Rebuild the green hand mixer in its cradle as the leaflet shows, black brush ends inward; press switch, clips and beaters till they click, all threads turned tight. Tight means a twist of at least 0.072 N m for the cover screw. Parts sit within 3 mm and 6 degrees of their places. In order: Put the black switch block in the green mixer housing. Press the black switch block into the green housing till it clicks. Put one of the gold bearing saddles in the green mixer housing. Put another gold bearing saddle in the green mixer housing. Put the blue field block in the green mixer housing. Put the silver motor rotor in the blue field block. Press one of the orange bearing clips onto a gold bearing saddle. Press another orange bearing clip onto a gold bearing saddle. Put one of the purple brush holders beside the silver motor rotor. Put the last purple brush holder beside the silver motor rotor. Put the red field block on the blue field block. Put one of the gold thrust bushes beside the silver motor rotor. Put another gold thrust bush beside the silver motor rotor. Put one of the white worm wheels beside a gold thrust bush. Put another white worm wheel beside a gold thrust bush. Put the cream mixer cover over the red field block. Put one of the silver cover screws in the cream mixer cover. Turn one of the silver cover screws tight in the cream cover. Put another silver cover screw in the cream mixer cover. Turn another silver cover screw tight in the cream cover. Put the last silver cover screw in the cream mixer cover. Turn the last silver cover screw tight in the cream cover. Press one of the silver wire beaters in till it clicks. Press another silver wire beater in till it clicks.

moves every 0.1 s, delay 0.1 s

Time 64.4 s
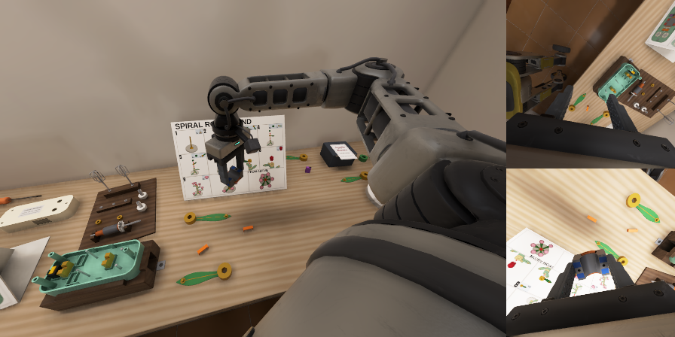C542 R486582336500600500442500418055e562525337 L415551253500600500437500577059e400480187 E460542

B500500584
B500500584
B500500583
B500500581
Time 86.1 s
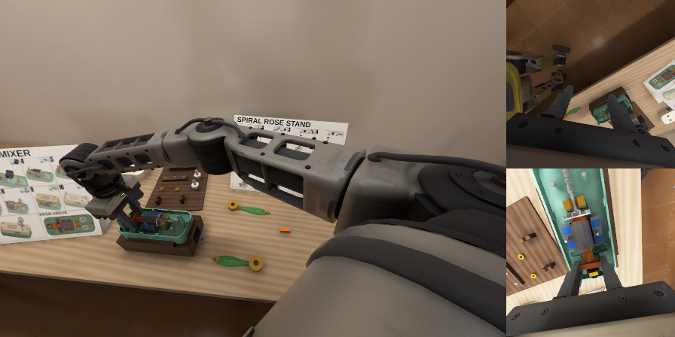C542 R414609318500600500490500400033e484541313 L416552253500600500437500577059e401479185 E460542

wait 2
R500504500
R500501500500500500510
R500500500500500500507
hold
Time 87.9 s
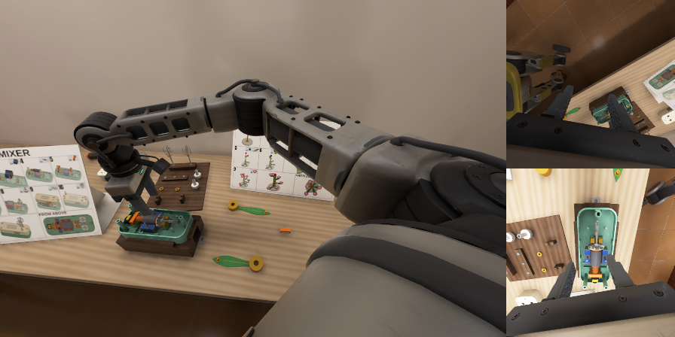C542 R434593320499600501519501402054e505531332 L416552253500600500437500577059e401479185 E460542

R562515505500475499500
R562515505499475499500
R562514504499475499500
R562514504500475500500
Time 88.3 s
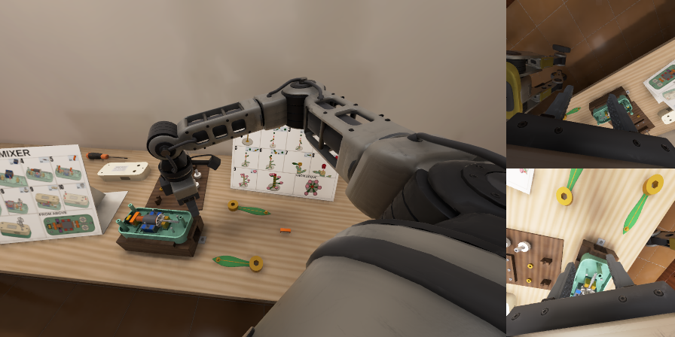C542 R461599322500600500553501415054e530533340 L416552253500600500437500577059e401479185 E460542

R562514503500476499500e560499499
R561514502500476499500e558499493
R560513501500476499500e559500488
R561514500499475499500e560500482
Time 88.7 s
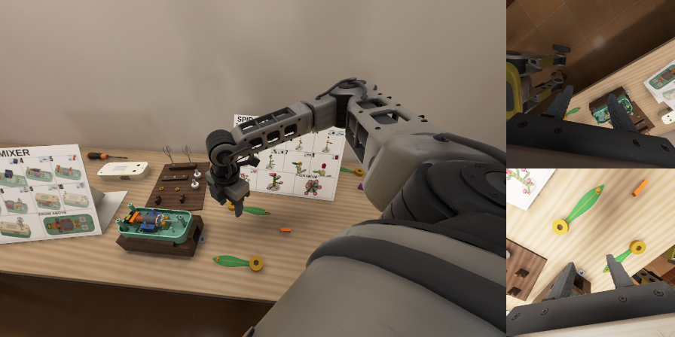C542 R487605323499600501580501440054e556533339 L416552253500600500437500577059e401479185 E460542

R561513498499475499500e561499476
R561512497500476500500
R556518497500478500500
R550525497500480499500
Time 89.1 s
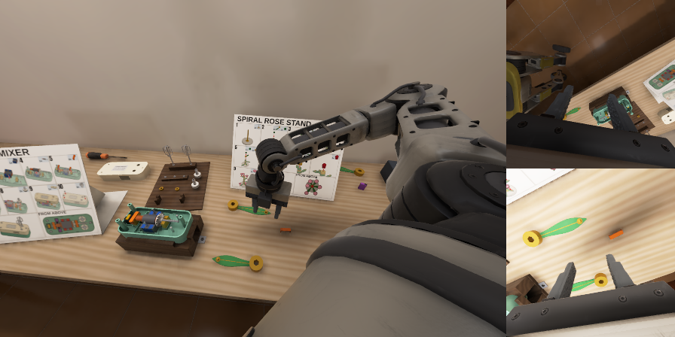C542 R514610322499600500596501473054e582532329 L416551253500600500437500577059e402479185 E460542

R533530498500486499500
R514531499
R502523500
hold
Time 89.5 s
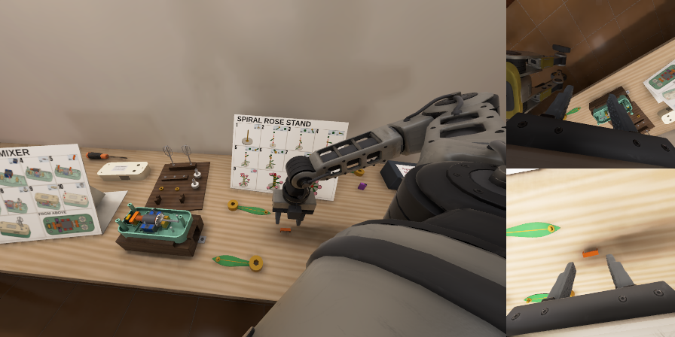C542 R528622321500600500600500493054e592533321 L416551253500600500437500577059e401479185 E460542

R500501500
hold
hold
R500507501500499500500
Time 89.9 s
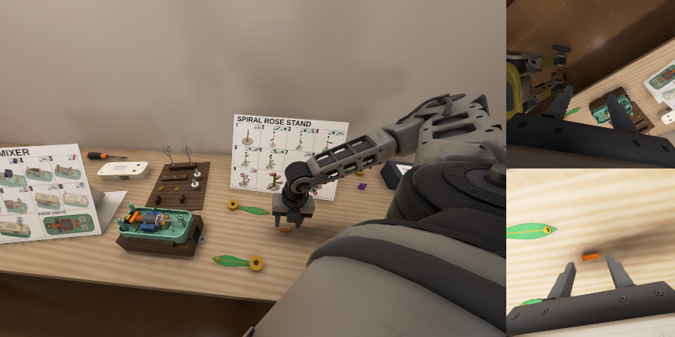C542 R528624321500600500600500493054e591534322 L416551253500600500437500577059e401479185 E460542

R499517501
R500521500500499500500
R500519500
R500512500
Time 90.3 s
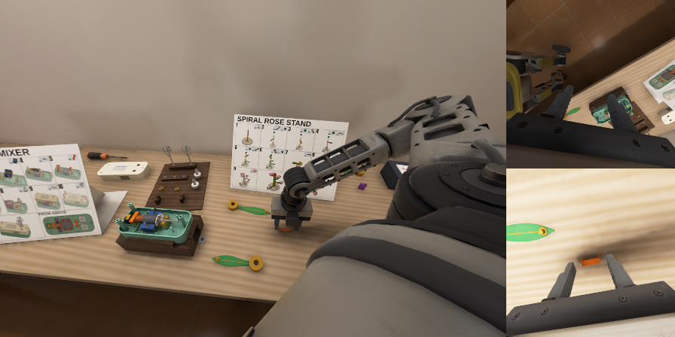C542 R528630321500600500600500494054e589536324 L416551253500600500437500577059e402479185 E460542

hold
hold
R500500500500500500460
R500500500500500500460
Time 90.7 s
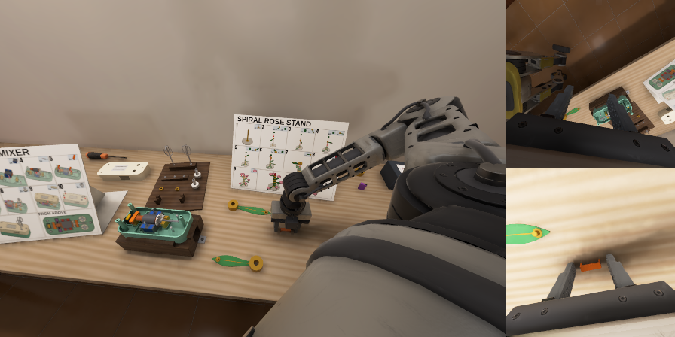C542 R528633321500600500600500494054e587537325 L416551253500600500437500577059e402479185 E460542

R500500500500500500460
R500500500500500500490
R500500500500500500490
R500500500500500500490
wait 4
R500487500
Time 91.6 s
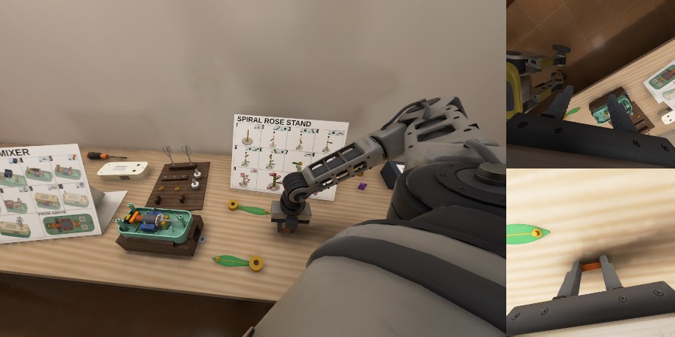C542 R528633321500600500600500494033e587537325 L416551253500600500437500577059e402479185 E460542

R499472500
R497460500500501500500
R492456500500504500500
R474462499500514500500
